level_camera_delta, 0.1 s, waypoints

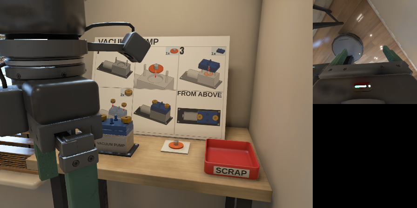R -96 148 205, 0 100 0, 61 0 -79, 110. Camera 273, 0 26 97, 100 0 0

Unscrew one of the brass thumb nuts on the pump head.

R506475557500539500500
